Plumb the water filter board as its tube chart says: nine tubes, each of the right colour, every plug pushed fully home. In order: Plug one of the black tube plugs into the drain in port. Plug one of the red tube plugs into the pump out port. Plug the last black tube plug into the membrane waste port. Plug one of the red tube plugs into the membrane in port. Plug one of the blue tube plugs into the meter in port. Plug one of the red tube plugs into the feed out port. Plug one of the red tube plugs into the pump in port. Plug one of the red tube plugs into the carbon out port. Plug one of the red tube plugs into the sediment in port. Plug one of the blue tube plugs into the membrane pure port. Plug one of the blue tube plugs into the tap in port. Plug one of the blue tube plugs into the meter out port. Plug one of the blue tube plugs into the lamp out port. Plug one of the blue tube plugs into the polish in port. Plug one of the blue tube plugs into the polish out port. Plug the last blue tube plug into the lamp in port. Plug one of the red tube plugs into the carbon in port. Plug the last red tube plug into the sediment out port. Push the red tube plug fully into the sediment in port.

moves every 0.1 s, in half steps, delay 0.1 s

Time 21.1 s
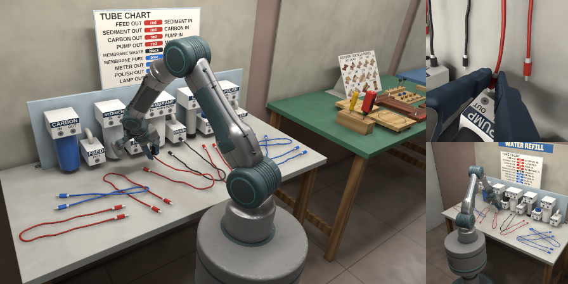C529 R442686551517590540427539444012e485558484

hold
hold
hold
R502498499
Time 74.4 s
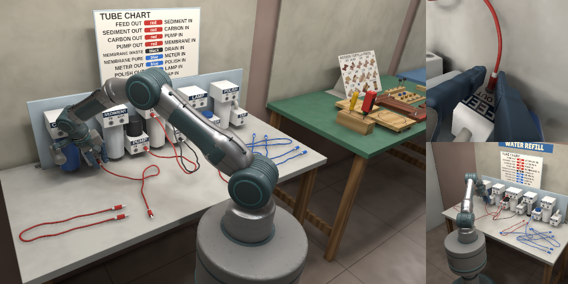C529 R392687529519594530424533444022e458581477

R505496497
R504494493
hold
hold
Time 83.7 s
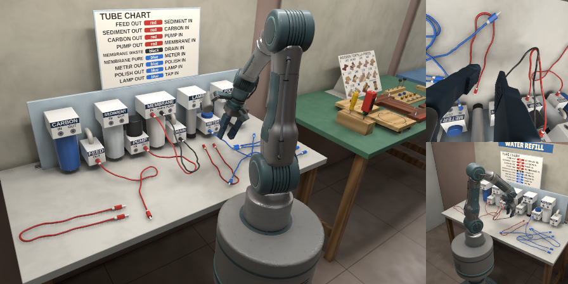C529 R514657546471596503410474464032e549535472

R456562613501508504500
R455564611503508505500
R453566612503506505500
R456570607503506505500
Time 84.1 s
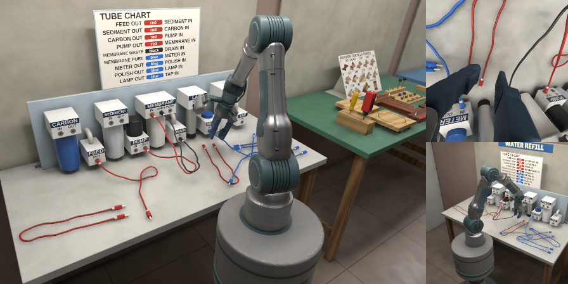C529 R505669569469595504410472468032e542544498

R460572598502506506500
R474570565503506503500
R486558535
R495534512
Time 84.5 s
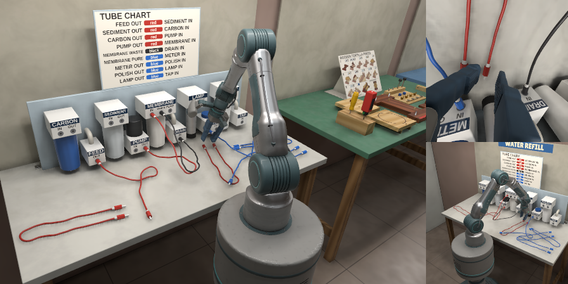C529 R497684587467594505409470471032e537557517

hold
hold
hold
hold
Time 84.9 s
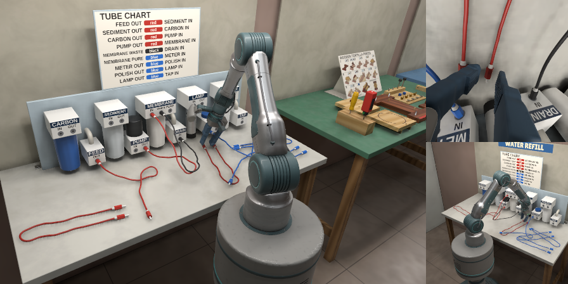C529 R497688589467594507409470471032e536559520

hold
R498498499
hold
R498498499
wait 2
R506504498500500500485
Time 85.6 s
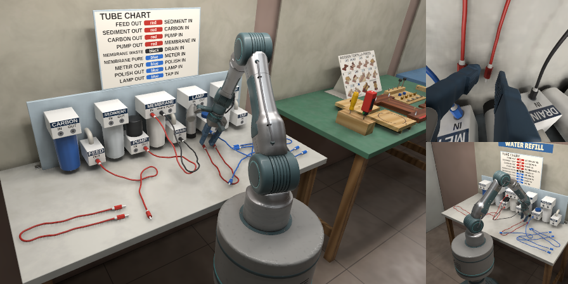C529 R496689589467594507409470471032e535559520

R510512499
R508518500
R504520499
R501520498
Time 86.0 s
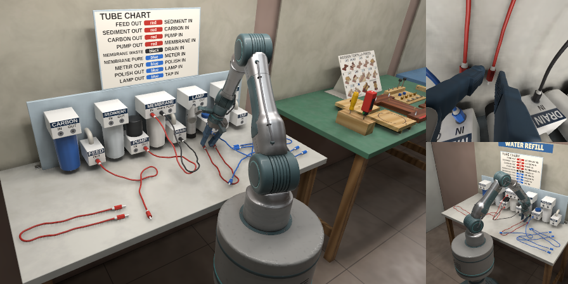C529 R497691589467594507409470471017e536560522

R501518498
R499514498
R499512498
R499508498
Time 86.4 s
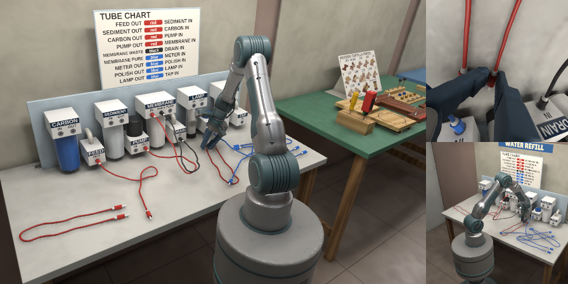C529 R498695589467594507409470471017e535562524

hold
R499504498
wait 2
R499504498501500502492
hold
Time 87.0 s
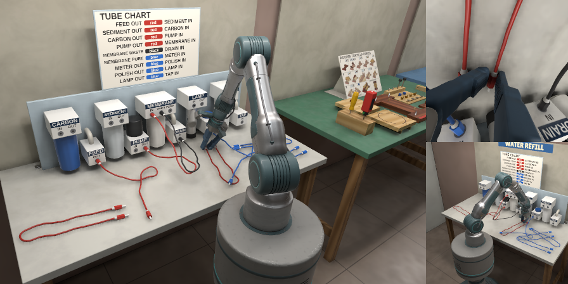C529 R498695589467594507409470471017e535563524

hold
hold
hold
hold
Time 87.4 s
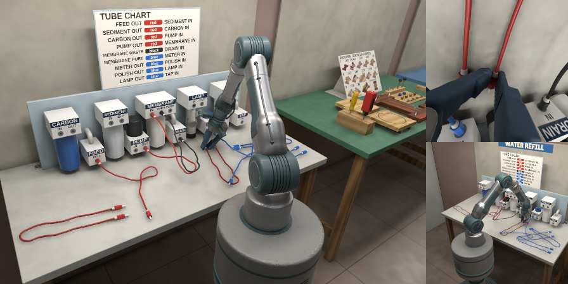C529 R498695589466594507409469471012e535563524

R505482488
R509456479501500498500
R512416466503498495500
R509392456502496491500
R503378449503494489500
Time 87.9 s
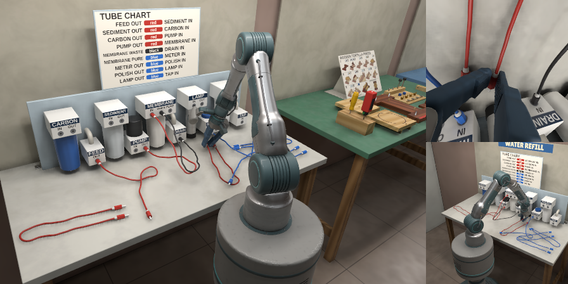C529 R499688586467594508409471471012e537557518

R496378447503492487500
R492384438503492487500
R489396426503492487500
R485416407503492487500
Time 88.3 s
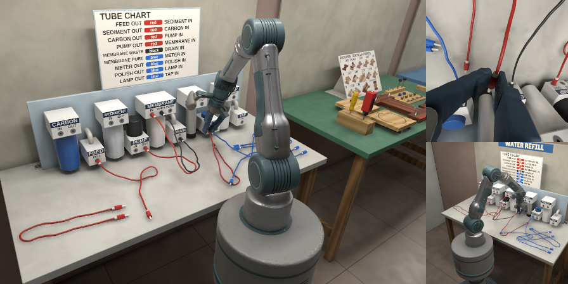C529 R499664575475596510408479466012e539544497

R483438391503492487500
R481464377503494489500
R482484370503494489500
R481496368503492489500
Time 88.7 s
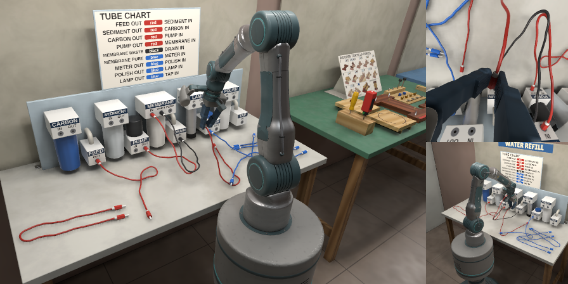C529 R497652558482598512409488461012e543536475

R480498371503492489500
R482498370503492489500
R482498370503492489500
R475498376501492489500
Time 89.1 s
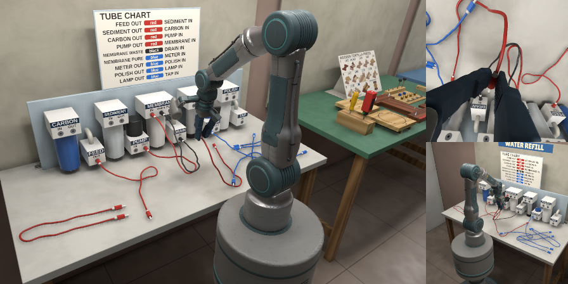C529 R493651529490598516410498456012e550534458

R465500391501494489500
R445500434502494491500
R426498480502494491500
R412498534502494491500
